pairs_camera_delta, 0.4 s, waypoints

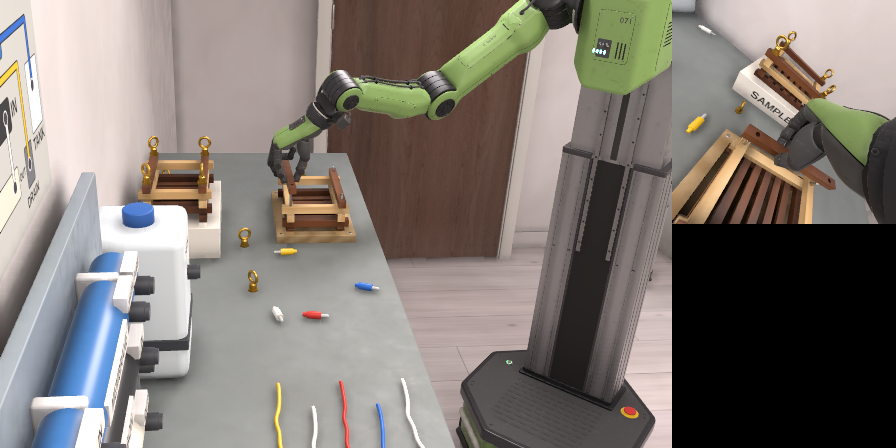R -102 -105 1739, -6 86 51, -99 -1 -11, 13, tips 14 33 125, 21 60 127, 4 61 126, -10 40 66. Base. Camera 784, 5 -90 -43

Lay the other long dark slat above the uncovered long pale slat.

position x=-1 y=+6 z=+2 grip=-13 thumb thumb_x=+0 thumb_y=+5 thumb_z=-1 index index_x=+0 index_y=-4 index_z=-1 middle middle_x=+0 middle_y=-2 middle_z=-1 ring ring_x=+0 ring_y=+0 ring_z=+0 | base forward=+0 left=+0 turn_left=+0.0
